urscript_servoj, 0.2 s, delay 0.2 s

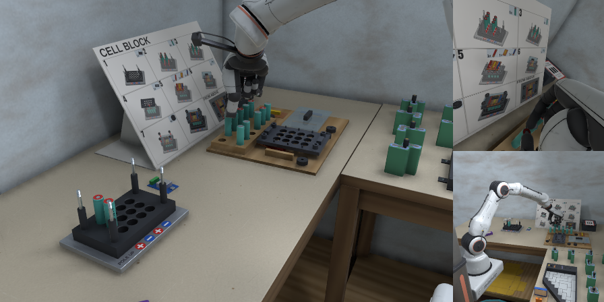R joints 24 31 83 -37 39 43, 732 -336 82, 10 6 -99, 55 -84 1, 1, tips 25 50 155, 26 83 157, 9 62 91, -14 58 82, -31 59 74. Torso joints 395. Base. Camera 173 497 469, 51 -74 -44, -83 -56 0
servoj([0.4255, 0.5422, 1.4441, -0.6378, 0.6777, 0.7447])
rq_move(254)
set_thumb([0.025, 0.050, 0.155])
set_index([0.026, 0.083, 0.157])
set_middle([0.009, 0.062, 0.091])
set_ring([-0.014, 0.058, 0.082])
set_little([-0.031, 0.059, 0.074])
set_torso([0.395])
set_base([0.000, 0.000, 0.0000])

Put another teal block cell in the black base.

servoj([0.3549, 0.4219, 1.5351, -0.6387, 0.7256, 0.7324])
set_thumb([0.026, 0.058, 0.151])
set_index([0.027, 0.075, 0.154])
set_middle([0.009, 0.064, 0.089])
set_ring([-0.014, 0.061, 0.079])
set_little([-0.030, 0.059, 0.072])
set_base([0.000, 0.000, 0.0001])
